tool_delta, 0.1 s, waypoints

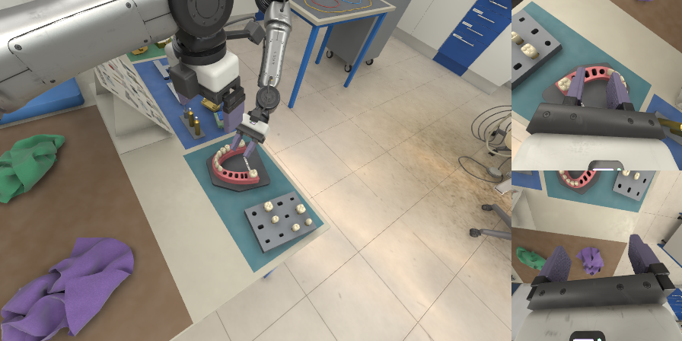R -43 276 318, 9 99 7, 80 -3 -60, 94. L 27 551 456, -40 56 -72, -87 -1 48, 36. Base. Camera 676, 11 82 57, 99 -13 0

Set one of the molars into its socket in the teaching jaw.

R500500501 L508472513518501488500 B500499500
